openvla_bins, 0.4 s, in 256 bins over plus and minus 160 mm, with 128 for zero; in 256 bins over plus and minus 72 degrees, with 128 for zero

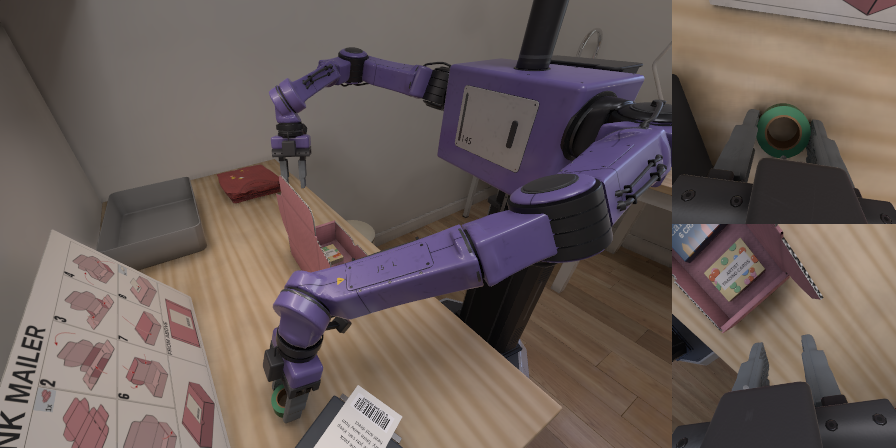R -111 -110 822, 3 93 37, -100 1 5, 35. L -84 293 519, -21 88 43, -46 -48 75, 49. Base. Camera 550, -5 -82 -57

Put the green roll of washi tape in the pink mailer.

109 130 98 126 109 115 95 128 128 128 128 128 128 105 128 128 128
